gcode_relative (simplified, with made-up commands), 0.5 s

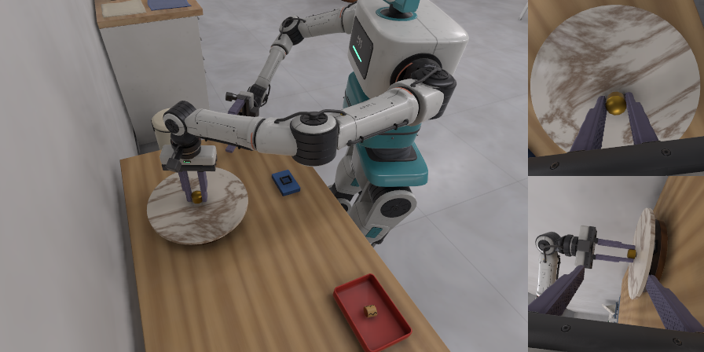R 516 56 119, 34 94 0, 0 0 -100, 100. L 595 269 73, 1 0 -100, 100 -3 1, 31. Base. Camera 423 870 746, -1 -71 -71, -100 2 0

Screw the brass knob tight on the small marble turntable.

T2 G91 G1 X0.0 Y0.7 Z0.0 A0.2 B0.3 C-43.6 S1.3
